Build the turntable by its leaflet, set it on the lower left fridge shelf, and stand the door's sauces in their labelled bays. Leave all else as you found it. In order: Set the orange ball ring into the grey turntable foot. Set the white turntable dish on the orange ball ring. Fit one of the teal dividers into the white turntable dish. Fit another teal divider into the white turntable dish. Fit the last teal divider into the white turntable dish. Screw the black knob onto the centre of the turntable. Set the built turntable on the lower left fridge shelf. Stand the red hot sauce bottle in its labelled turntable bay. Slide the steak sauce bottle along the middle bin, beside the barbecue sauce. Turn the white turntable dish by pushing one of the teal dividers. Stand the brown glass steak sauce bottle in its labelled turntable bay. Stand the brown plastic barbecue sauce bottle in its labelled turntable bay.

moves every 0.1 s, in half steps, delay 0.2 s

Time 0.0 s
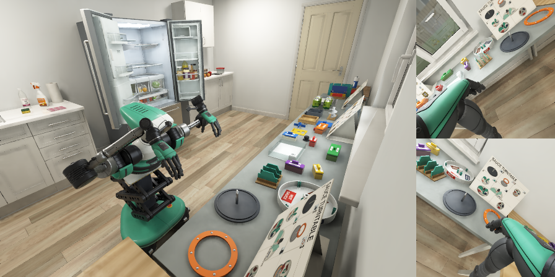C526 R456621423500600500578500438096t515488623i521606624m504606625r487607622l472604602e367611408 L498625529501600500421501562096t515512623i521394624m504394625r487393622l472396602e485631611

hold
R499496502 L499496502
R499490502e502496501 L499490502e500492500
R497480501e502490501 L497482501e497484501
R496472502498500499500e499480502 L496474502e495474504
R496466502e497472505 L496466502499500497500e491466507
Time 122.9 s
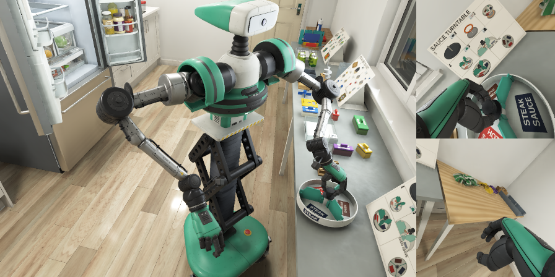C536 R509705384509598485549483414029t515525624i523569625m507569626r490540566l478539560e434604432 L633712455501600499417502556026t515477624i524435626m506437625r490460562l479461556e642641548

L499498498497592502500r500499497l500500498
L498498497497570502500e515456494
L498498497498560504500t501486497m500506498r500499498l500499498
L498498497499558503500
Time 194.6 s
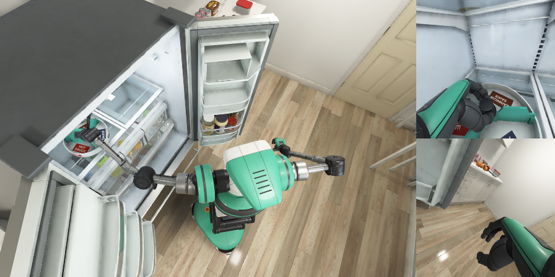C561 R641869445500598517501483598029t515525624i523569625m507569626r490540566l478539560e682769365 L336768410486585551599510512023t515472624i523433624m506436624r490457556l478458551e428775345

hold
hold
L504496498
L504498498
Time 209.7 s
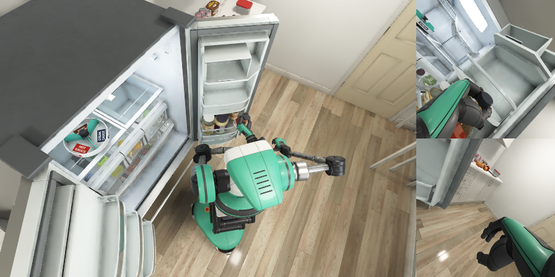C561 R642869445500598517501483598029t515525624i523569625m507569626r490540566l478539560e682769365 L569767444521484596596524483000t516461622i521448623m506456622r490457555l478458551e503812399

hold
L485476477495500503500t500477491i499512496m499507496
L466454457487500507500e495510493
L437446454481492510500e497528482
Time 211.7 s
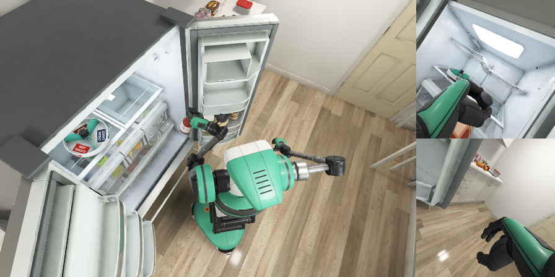C561 R642870445500598517501483598029t515525624i523569625m507569626r490540566l478539560e682769365 L482745435456514589588528539000t515461623i522447624m506457622r490457556l478458551e491823389

L388480473505480491500e463490498
L392480468505484494500e463490495
L402482469504486495500e464494494
L422486472503490497500e471494494
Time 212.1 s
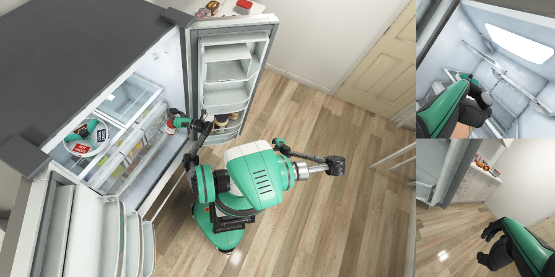C561 R642869445500598517501483598029t515525624i523569625m507569626r490540566l478539560e682769365 L457741430445516582583520552000t515461623i522448624m506457621r490457556l478458551e484821389

L445488481501492498500i499510496m499507495
L472492490
L491494495
L500496500
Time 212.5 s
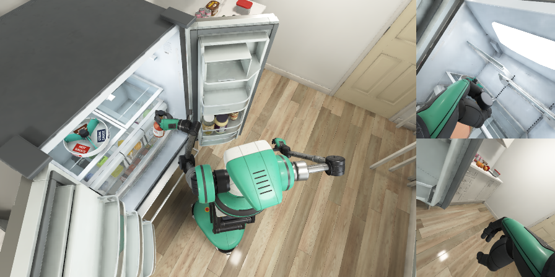C561 R641869445500598517501483598029t515525624i523569625m507569626r490540566l478539560e682769365 L441739425440516578580517558000t515461622i523448624m505457621r490457556l478458551e478820388

hold
hold
hold
hold
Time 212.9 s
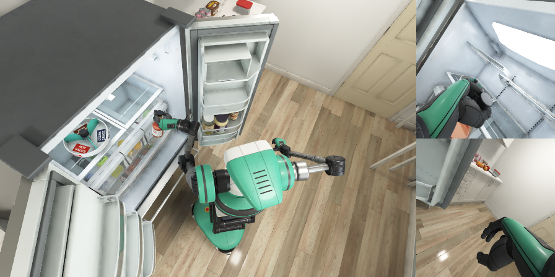C561 R642870445500598517501483598029t515525624i523569625m507569626r490540566l478539560e682769365 L441739425439516578579517558000t514461622i524449624m505457621r490457556l478458551e477820388

Lt499478491i497509496m500508495
L504496498
hold
hold
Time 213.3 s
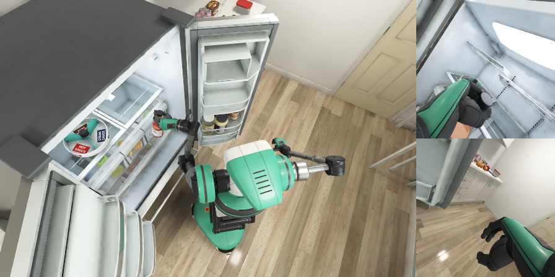C561 R642869445500598517501483598029t515525624i523569625m507569626r490540566l478539560e682769365 L441739425439516578579517558000t514461622i523449624m505457621r490457556l478458551e477820388

hold
R486484504505502509500t500494500i500506500m500505500 L470496486500496497500
R471468510510506519500t500489500i500511500m500511500 L436494471502494494500
R459452516514508527500t500489500i500511500m500511500 L411494461505494497500e470500486
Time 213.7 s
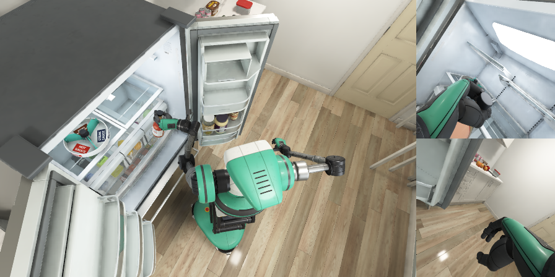C561 R641869445500598518502482598030t515524624i523569625m507570626r490540566l478539560e682769365 L441739425439516578579517559000t514461622i523448624m505457621r490457556l478458551e477820388

R451444519519508531500 L400494452506494499500e464504478
R448442520519510534500 L396492447504492501500m499509494e464500478
R448444520519510534500 L399488441e465496482
R450446521519510534500 L403486439501494498500e462488487
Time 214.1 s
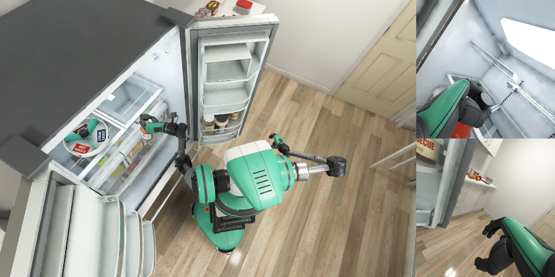C561 R631859449482594530512472595053t515513624i523581625m507581626r490540566l478539560e682768363 L421739417436515576577512563000t514461622i523449624m505457621r490457556l478458551e472820385

R448446522519508534500 L407482434501494498500e459478490
R450446521518508535500 L409476431501494496500e455468495
R450444521518508535500 L409474428499494494500e451458496
R447444521519510534500 L410474427498494493500e447452495
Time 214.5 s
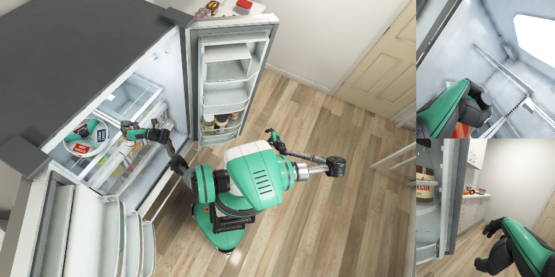C561 R619847454462582544526464590054t515512624i523581625m507581626r490540566l478539560e682769363 L399736404434515573575510566000t515461622i523449624m506457621r490457556l478458551e464817382

R447446521519510534500 L411474425498494490500e445448491
R448444520518510535500 L411472425498494490500e445444486
R450444521518508535500 L412470428499494492500e447442480
R450444521518508535500 L417474435499494494500e452448474
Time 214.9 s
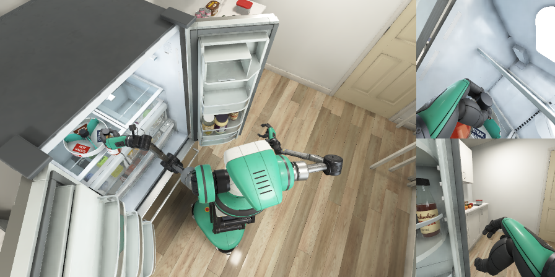C561 R607834460447563557542461582054t515512624i523581625m507581626r490540566l478539560e682773367 L379732390432520571573507568000t515461622i523449624m506457621r490457556l478458551e454808381

R448442522518510535500 L424476441499494494500e457454473
R447440521516510534500 L440480454e468462476
R444440519515510535500 L458486469500498497500e478474482
R435436517512512536500 L480490484
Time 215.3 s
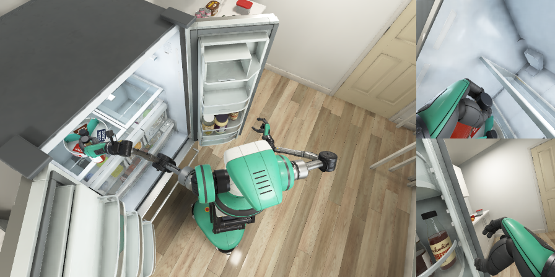C561 R596821465438540568557464574054t515512624i523581625m507581626r490540566l478539560e680779376 L361727376431524568571503571000t515461622i523449623m506457621r490457556l478458551e443797377

R426438512508514535500 Lt498479491i499508497m498510493
R415438503503516534500
R409440495498516534500 L502496501500498500500
R405444487495516532500e401584574 Li498507498
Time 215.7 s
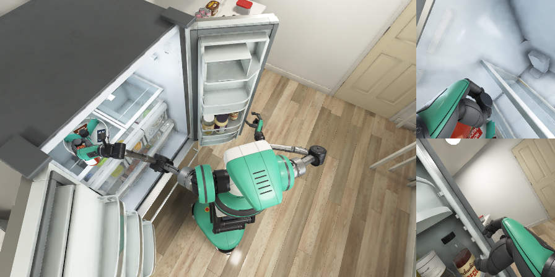C561 R581806468438519576572475565054t515512624i523581625m507582626r490540566l478539560e672789389 L357726374431524568570503571000t515461622i523449623m506457621r490457556l478458551e440793374

R411450482493514528500e387598553
R433464484492512522500e399584529
R456476490496508515500e425558513 Lt498479492i497509496
R478486495498504509500e456534503
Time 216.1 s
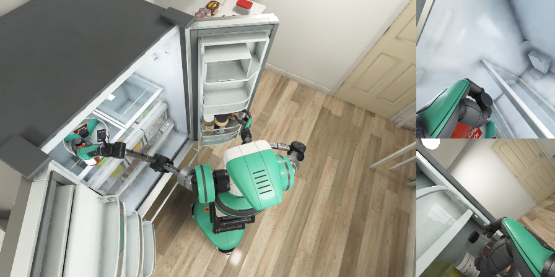C561 R561795466443509582582495557054t515512624i523581625m507582626r490540566l478539560e652806405 L357727374430524567570503572000t515461622i524448625m506457621r490457556l478458551e441793374

R494496498e480522496
R500498500
hold
hold
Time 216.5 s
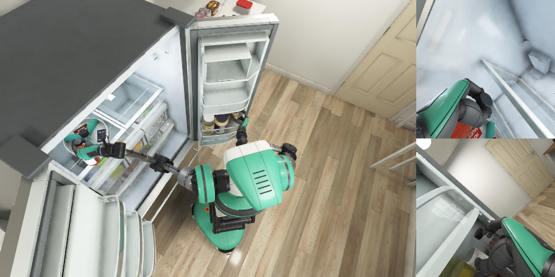C561 R557792465446507584584500555054t515512624i523581625m507582626r490540566l478539560e641815406 L357726374430524567570503572000t514462623i523449624m506457621r490457556l478458551e441793374

hold
hold
L504496498
R505500497 Lt498478491m498511492
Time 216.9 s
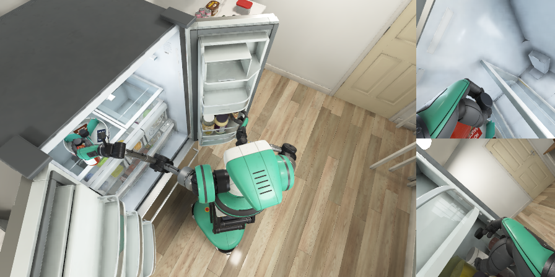C561 R556792465445507583584500555054t515512624i523581625m507582626r490540566l478539560e641815406 L357726374430524567570503572000t514462623i523449624m506457621r490457556l478458551e441793374

hold
hold
hold
hold
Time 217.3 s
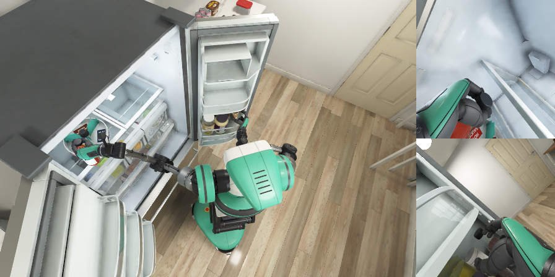C561 R557793465445507583584500555054t515512624i523581625m507582626r490540566l478539560e641815406 L357726374430524567570503572000t514462623i523449624m506457621r490457556l478458551e441793374

R485508519e477520494 L476502517500508503500
R468518539e452540489 L451506535503514505500
R460524550500502500500e444540493 L438506545503514505500
R458524551e449522502 L437506546503514505500
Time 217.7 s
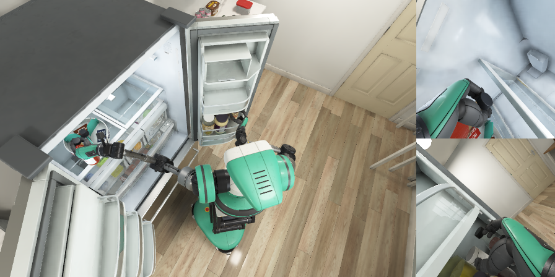C561 R555794467445507583584500555054t515512624i523581625m507582626r490540566l478539560e639817405 L354727376432523570572503569000t514462623i523449624m506457621r490457555l478458551e440793374

R462518549e457506511 L443502544502514504500
R470512543e466498513 L453500542502512501500
R480506530 L463502537500510497500
R489502520 L468508536499510494500
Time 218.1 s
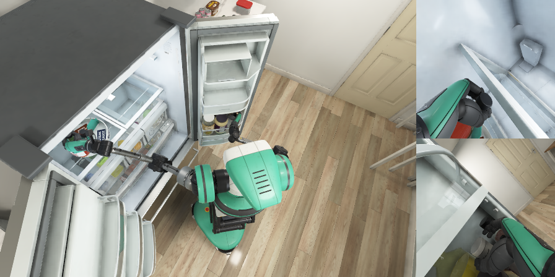C561 R546798478446507584584500554054t515512624i523581625m507582626r490540566l478539560e629822406 L341729387440520577579504561000t514461623i523449624m506457621r490457556l478458551e439790373

R497500510 L476518529498508493500
L483526525496506492500
L489532517496504492500
L495532509
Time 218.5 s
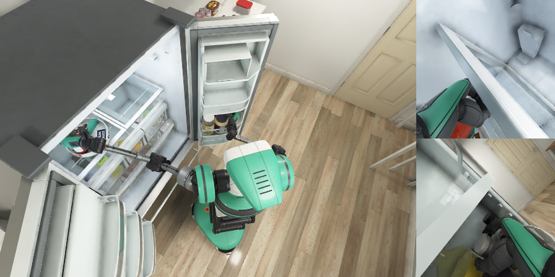C561 R543799482446507584584500554054t515513624i523581625m507581626r490540566l478539560e625822407 L334732394446523581583501555000t514461623i523449624m506457621r490457556l478458551e437786372

R502500501 L502524504498502499500
L503514500t498479491m498512491
Rm499500499 L504506498
L503504500
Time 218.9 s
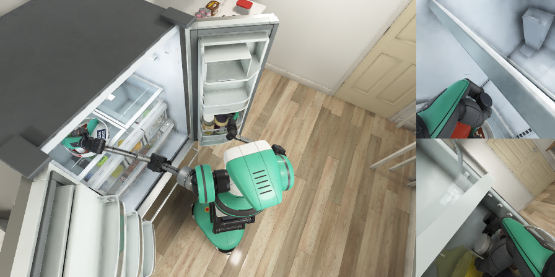C561 R543799482446507584584500554054t515513624i523581625m507581626r490540566l478539560e625822407 L333739396448525582584499554000t514461623i523449624m506457621r490457556l478458551e438788372

hold
hold
hold
Rm500501501
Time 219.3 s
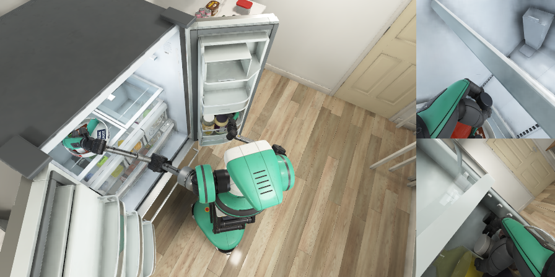C561 R544799482446507584584500554054t515512624i523581625m506581625r490540566l478539560e625822407 L333739396448525582584500554000t515461623i523449624m506457621r490457556l478458551e438789373

hold
R499500502m501501501
hold
hold
